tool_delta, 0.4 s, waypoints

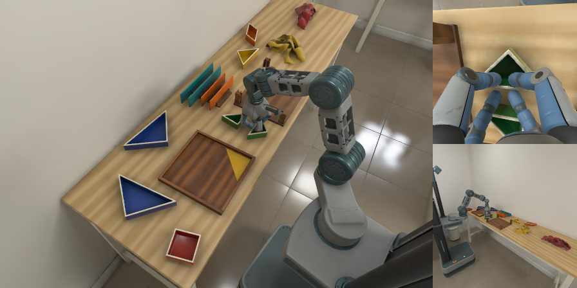R 188 915 798, 13 99 8, -97 15 -21, 23, tips 0 -21 157, 21 0 157, 0 21 157, -21 0 157. Base. Camera 963, 2 80 60, 100 -2 0

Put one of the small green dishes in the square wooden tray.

R500501509500500500501t500500500i500500500m500500500r500500500
